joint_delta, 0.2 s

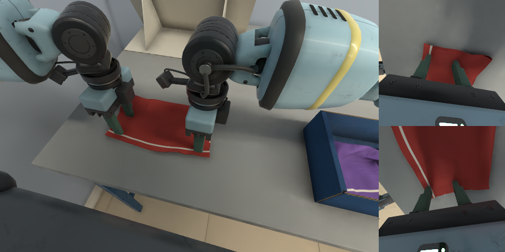R joints 131 7 -92 98 -82 88 0, 439 42 16, -6 0 -100, 100 0 -6, 48. L joints 131 56 -93 122 96 -91 -23, 439 238 17, -7 -1 -100, 100 0 -7, 49. Torso joints 254. Base. Head 14 55. Camera 229 17 362, 56 14 -82, 24 -97 0

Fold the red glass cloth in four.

R498499496507496497507502 L496503497507496501504503 B500500500
